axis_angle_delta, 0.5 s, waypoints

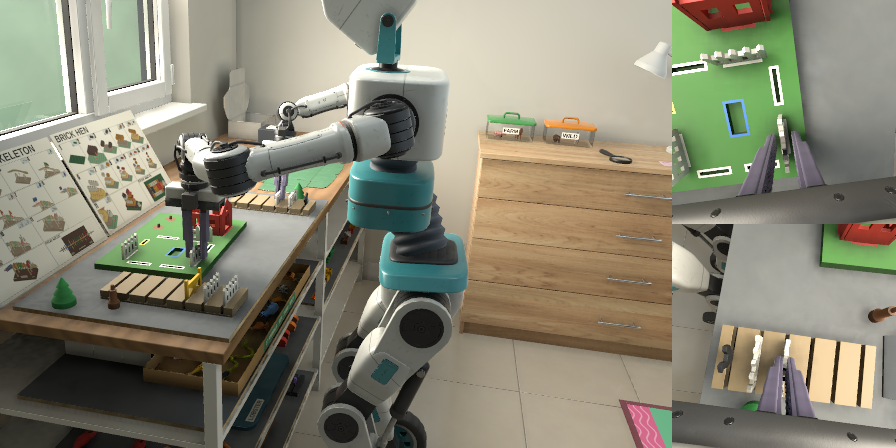R 392 -386 50, 2 26 -97, 100 -7 0, 5. L 489 103 48, 0 0 -100, -100 2 0, 24. Base. Camera 8 1444 641, 10 -93 -34, -99 -13 5

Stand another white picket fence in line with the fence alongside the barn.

right position: 0.5 0.9 4.4; rotation: -0.02 -0.05 -1.00 2.0; gripper: 0.0
left position: -0.4 0.7 4.4
base: 0.0 0.0 0.0
